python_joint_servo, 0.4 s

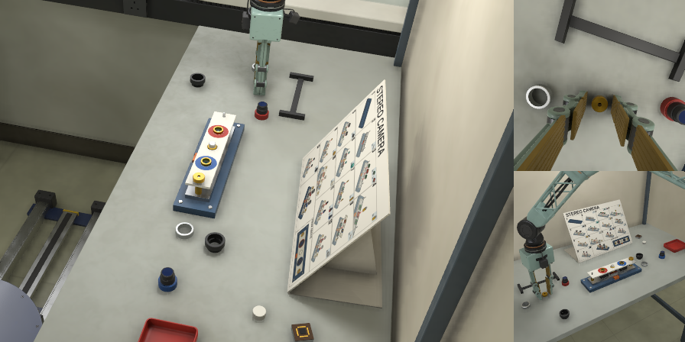R joints -45 60 76 0 44 35, 691 670 826, 0 0 -100, 18 -98 0, 43. Torso joints 165. Base. Camera 889 -829 1851, -9 74 -67, 98 19 8
arm.servo_j([-0.793, 1.053, 1.332, -0.003, 0.760, 0.616])
arm.gripper.move(0.043)
torso.move(0.165)
base.move(0.000, 0.000, 0.000)

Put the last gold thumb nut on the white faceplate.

arm.gripper.move(0.000)
